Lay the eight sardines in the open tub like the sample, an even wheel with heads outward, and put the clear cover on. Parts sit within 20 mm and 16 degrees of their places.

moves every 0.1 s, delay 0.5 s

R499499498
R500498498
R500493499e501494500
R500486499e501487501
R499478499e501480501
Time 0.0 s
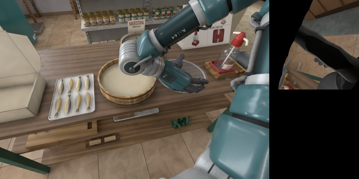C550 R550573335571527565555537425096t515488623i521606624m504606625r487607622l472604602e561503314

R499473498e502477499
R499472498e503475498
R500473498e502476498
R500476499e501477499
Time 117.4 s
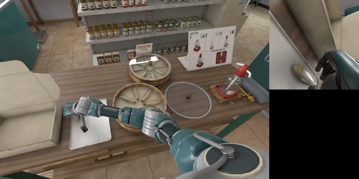C550 R416669352490584553401498485020t517522607i517572608m506544574r490540566l478539559e523618308

hold
hold
Rt501505500i501495500
hold
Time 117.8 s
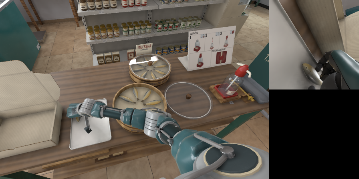C550 R419673352489585552401498484020t517522607i517572608m506544574r490540566l478539559e524619307

R500501499
Rt500499500
Rt500499499i500498499m500500499
Rt500502499i501496498m500500497r500500498l501500498
Rt500505499i501495498r500500497
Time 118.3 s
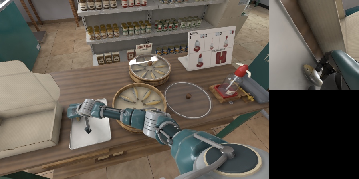C550 R418674352489585552401497484018t516523606i517570608m506544574r490540566l478539559e524619307

R500501498m500500497r500500497l501501497
Rt501506499i501494499m500500497r500500497
Rm500500497r500500497l500500498
Rt501506498i501494498m500500497r500500497l500500498
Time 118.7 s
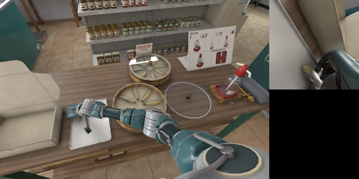C550 R418674352489585552401497484015t517525606i517567608m506544574r490540566l478539559e524619307

Rm500500497r500500497l500500498
Rm500500497r500500497l500501498
R500500499
R500499499m500500497r500501498l500501498
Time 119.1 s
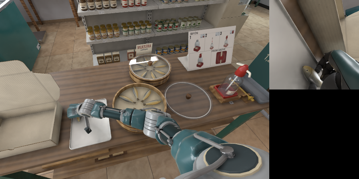C550 R418674352489585552401497484013t517527606i517566607m506544570r490540562l479540556e524619307

R499495499
R499491499t501504499i501494498m500501498l500501498
R499484499t500502499i500497499r499502499
R500476499t500501499i500498500m500500501r499502500l500500501
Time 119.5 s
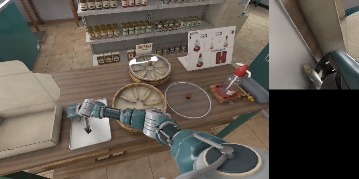C550 R418674352489585552401497484012t517527606i517566607m507544567r491540559l479540554e524619307

R499467498502503500500m500500502r499501501
R499461499503507500500t500502499i500497499m500500503r500500502l501499502
R501460499505512500500
R504462499506516500500i501496499
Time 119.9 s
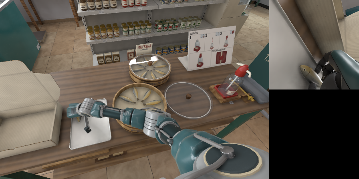C550 R418672352490585552401498484012t517528606i518565607m507544563r491541557l478541551e524618308

R511469499506518499500t500502499r500500501l500500501
R520475500505519499500t500503499
R528484501503520499500t500504498i501495498m500500499r500500499l500500499
R533491501502520499500i501494497m500500498r500501498
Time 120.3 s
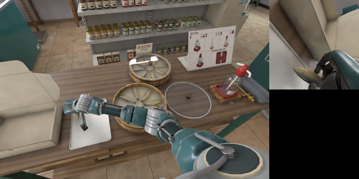C550 R418660352492584554401498488012t517528606i517565608m506544565r490542558l478541552e525617309

R535497501501520499500t500505498r500501497l500501498
R536499501500520499500t500506498i501493497m500500498
R536500501500521499500
R536500501500520499500
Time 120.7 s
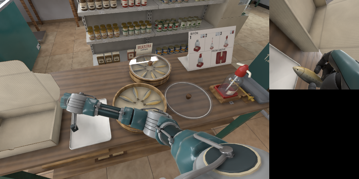C550 R423647352505580560401498511011t518528606i518565608m506544566r490542559l478541554e525620307

R535501501501520499500
R535500501500520499500
R535500500500520499500
R535499501500520499500
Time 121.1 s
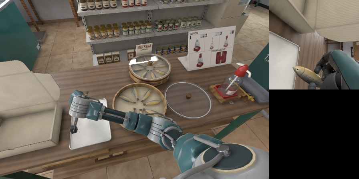C550 R438645353522579557407498538011t518528607i518565608m507545564r490543557l478542552e529623303

R535500501500520499500
R535500502500520499500
R535500501500520499500
R535499501499520501500
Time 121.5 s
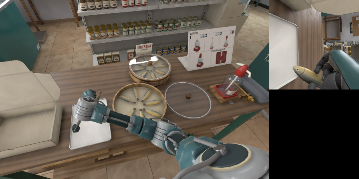C550 R453645354537579549421499562011t518528607i518565608m507545563r490543556l478542551e533626299

R535500501498519503500
R534502501497518505500t499505497i501494497m500501499l500500499
R528508501498516505500t499503498i500496498
R519518500498513505500t499502499m500500502r500500501l501499501e509504493
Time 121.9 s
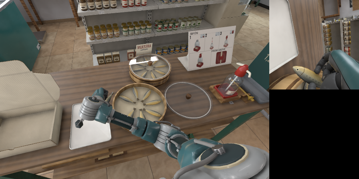C550 R466645354547580538439499579011t518528607i518565608m507545563r490543556l478542551e535628296

R510527499499509503500m500499503r500499502l501499502
R503529499m500499503l501499502
R498526498r500499502l500500502
R496522498
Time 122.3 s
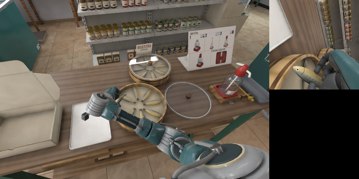C550 R482645355553582520465500594012t518528607i518565608m507545563r490543556l478542551e539630293

R496516498
R497512498
R498507498
Ri501495498m500500501
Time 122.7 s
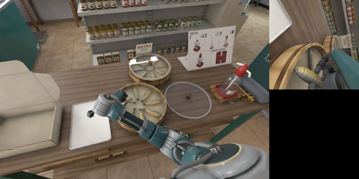C550 R487655355551585511478500598011t518528607i517565608m506544565r490542558l479541552e541632290

R498501498t501504498i501494498m500500499r500501499l501500499
Rr500501498
Rt501505498i501493497m500501498l500501498
Rt501504498i501494497
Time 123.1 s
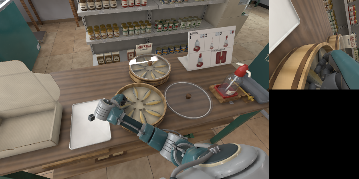C550 R487662355551585512478500598012t517527607i517566608m506544566r490542559l478541554e541633288

R499499498t500501499i500498499m500500501r500500501l500500501
R500496498t500499500i500501500
R500490498t500498500
R501482499t500497500i500503500
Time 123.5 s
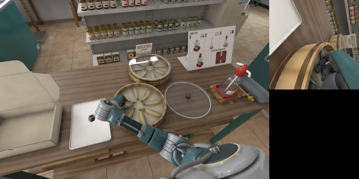C550 R486663355551585512478500598012t516528607i517566609m506544565r490542558l479541553e541633288

R508474501501499499500t500494500i499507499m500499503r500499502l500500502
R518470503501498499500t499492500i499510499m500499505r500498504
R534477506500494499500t499492500m500500506r500499504l501498503
R548488509500490499500t501495500m500500505r500499504l501498503e554490502
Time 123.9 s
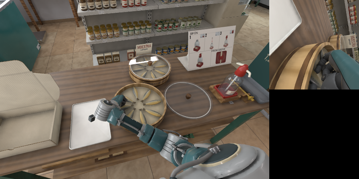C550 R486663355551585512478500597012t515528606i517566608m506545565r490542558l478541553e541633288

R556497510500487498500l500498503e566485497
R557499510500486498500m500500502r500500502l500500502e568479493
R555499510500486498500l500500502e567474490
R555499510501486498500e567467489
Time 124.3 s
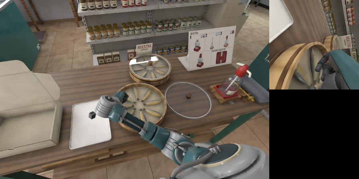C550 R490654355551585513476499597022t515521606i516573608m506544569r490541561l478541555e544632290

R556499510501486498500r500500501
R557499510501486499500
R556499510501486499500
R557499510501486499500
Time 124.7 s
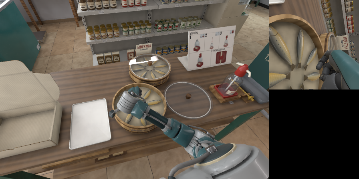C550 R510651360550584521461500592028t516517607i516577608m506544574r490540565l479539558e567626288

R557499510501487499500
R555499510501486499500e533443488
R555500510501486499500e524455484
R556500510501486499500e518460486
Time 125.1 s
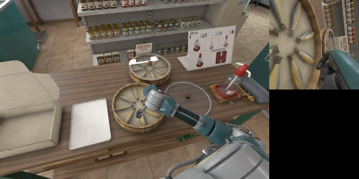C550 R533650365547582532443500582029t516516607i516577608m506544574r490540566l479539560e593611284

R556500510501487499500e513464491
R553499509501489499500e509466497
R546500508501493499500e505472502
R536502506501496499500e502483503
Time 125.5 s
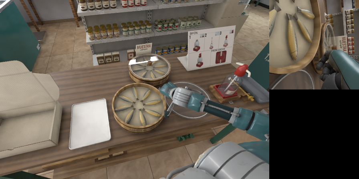C550 R552650369542581541430500572029t516516607i516577608m506544574r490540566l479539560e611586279

R520502504e500494503
Re500498501
hold
hold
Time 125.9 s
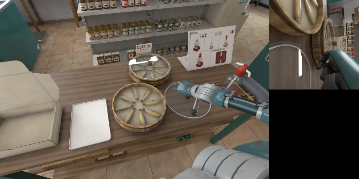C550 R576650375533580550417500555029t516516607i516577608m506544574r490540566l479539560e617571275

hold
hold
R499501498
hold
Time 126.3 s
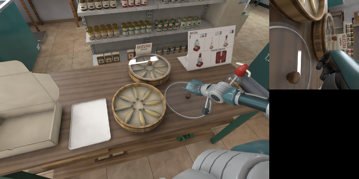C550 R586651377532579552415500552029t516516607i516577608m506544574r490540566l479539560e617567275

hold
hold
Rt500500501i499501502
Rt501496508i498507510
Rt503487515i498517516
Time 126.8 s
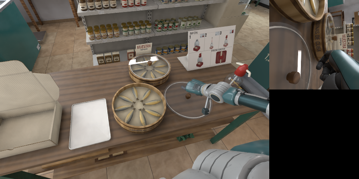C550 R586651377532579552415500553029t516516607i516577608m506544574r490540566l479539560e617568275

Rt499477515i500521513
Rt498478508i502515506
hold
Rt499494499i500504499
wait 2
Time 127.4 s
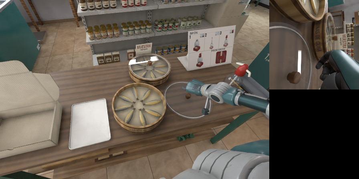C550 R586651377532579552415500553039t518511616i514587619m506544574r490540566l479539560e617568275

R499509502t500507501i500494501
R500517505t500512501i500488501
R500521507t500514501i500488501
R499519505t500511500i500492499
R499517501t500510500i500491500
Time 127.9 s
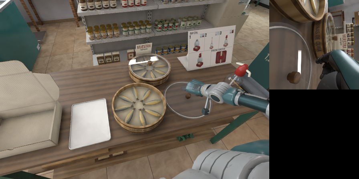C550 R586651377532579552415500553070t515488623i515604624m506544574r490540566l479539560e617568275

R499514499t500511500i500489500
R499511498t500506500i500494500
R499508498t500508500i500494500m500500499r500500499l500500499
R499504498t500499500i500498500m499500500r499500500l501500500
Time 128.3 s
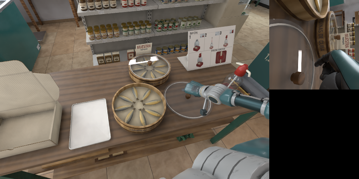C550 R587656379532579552415500553053t515500625i515592626m506544574r490540566l479539560e616570279

Rt500502500i500497500l501500500
Rt500506499i501492499
Rt501516498i502483497m501500497r500500497l500500498
Rt499500500i499500500m501500500r501500500l499500500
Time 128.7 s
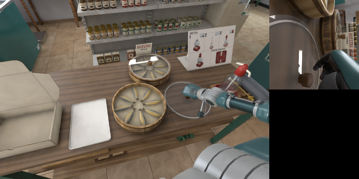C550 R586663380532579552415500553035t515512625i515581626m506544574r490540566l479539560e614575280

Rt500495501i499507501r500500501l500500501
Ri499510501
R500498498i500503500
hold
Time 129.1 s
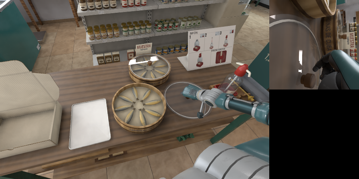C550 R587664380532579552415500553029t515516624i515577626m506544574r490540566l479539560e614576280

hold
hold
Rt500507500i500495500
R499499499
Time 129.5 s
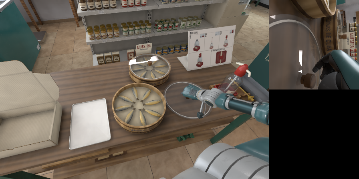C550 R586664380532579552415500553028t515517625i515577626m507544574r490540566l479539560e614576280

Rt500506500i500495500
Rt500506500i500495500
Ri500495500
Rt500505500i500495500
Rt500500499i500495500
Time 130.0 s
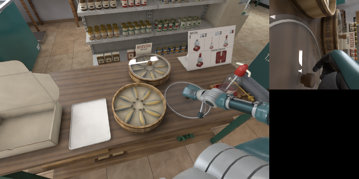C550 R587664379532579552415500553027t515517625i515576625m507544574r490540566l479539560e614576280

Rt500507498i501494499r500500499l500500499
Rt501519495i502483495m500500498r500500497l500500497
Rt502529490i504474490m500500497l501500497
Rt502530489i504472489m500500497r500500497
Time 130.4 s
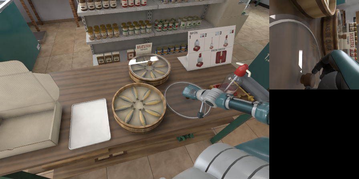C550 R587664380532579552415500553016t516525625i515570625m507544574r490540566l479539560e614576280

Rt503531489i505472489m500500497r500500497l501501497
Rm500500497
Rm500500497r500500497l500500498
R499500498499500500500t501530488i494473488m500500497r500501497l500500498
Rt503530488m500500497l500500498
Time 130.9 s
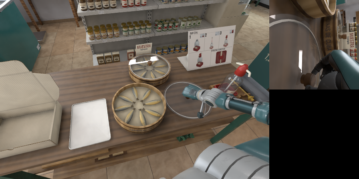C550 R587664380532579552415500553012t516528624i515567625m507544571r490540563l479539557e614576280

Rt505531488m500500497r500501497l500501498
hold
Rt508530488m500501498r500501498l500501499
R499496498
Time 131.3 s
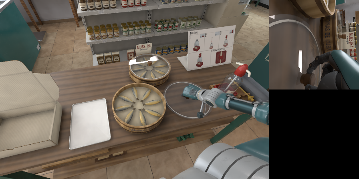C550 R587664380532579552415500553009t516528625i529563625m507544568r490540560l479540554e614576280

R499491498t509531487i494474488r500501499l500501499
R499483498
R499475499t509527489i494476489m500500499r500501499
R499467499t509529488i494473488e505480496
R498460499t509528488i497473488e506485489
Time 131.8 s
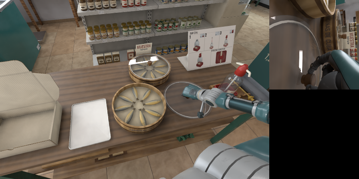C550 R587664380532580551415500553009t514529624i526563625m507544564r490541557l478541552e614575281

R496459497t496516494i501487495e506499481
R489458496t495516493i501487494e505511476
R486468496t492493504i496509504m499499512r500497511l501497509e502517481
R490483497t494496504
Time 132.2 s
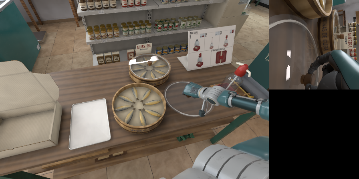C550 R587659379532580551415500553009t517530624i523564625m507545563r490542556l478542551e615571280

Rt495498503i494506503m500500509
R498500499t499503501i499499501
Rt500504500i500496500
Ri500495500
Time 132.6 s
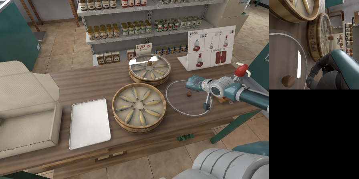C550 R585643379532580551415500553000t521543621i522552622m507545562r490543556l478542551e617570272

Rt500499500i500498500
R499500499t500490500i499505500
R500502500t500484500i499512500e499503501
R502504501t500481500i499516500e498505503
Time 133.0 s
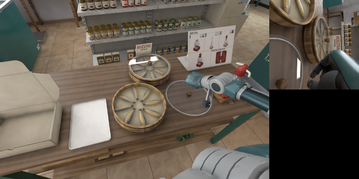C550 R583638379532580551415501553000t515540625i516559626m506544574r490540566l479539560e618573270

R503507502t500483500i500516500e498505503
R504510503i500511500e498506504
R505512504e497509504
R506514505e496511504
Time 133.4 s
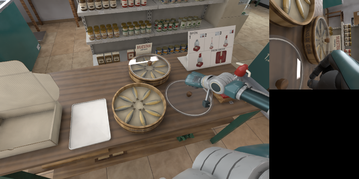C550 R583638378532580551415500553000t515539625i516557626m506544574r490540566l479539560e617573270

R506515505501500500500e495512506
R505517505e496508507
R505518504e497502510
R505518504e497498512
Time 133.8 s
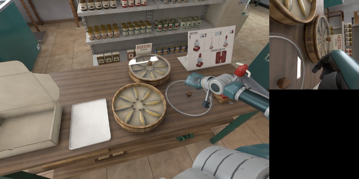C550 R584641379532580551415501553024t515520625i515574626m506544574r490540566l479539560e617576271

R504518503e497498512
R502517501e497500511
R501516500e496504510
R500515500
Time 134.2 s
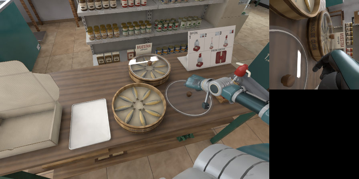C550 R587648382533579552415500553028t515517625i515577626m506544574r490540566l479539560e615580272

R498514499
R497512498500499500500
R498509498
R498506498
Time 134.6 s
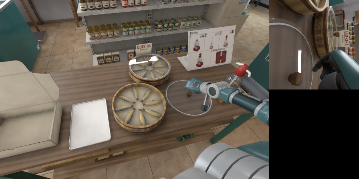C550 R589655384533579552415500553028t515517625i515577626m506544574r490540566l479539560e614580276

R498505497
hold
R498500498
hold
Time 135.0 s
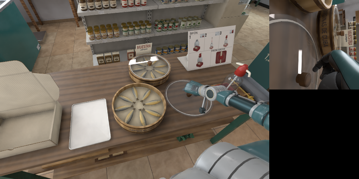C550 R590662385532579552415500553028t515517625i515577626m506544574r490540566l479539560e612583278

hold
hold
hold
R497498498
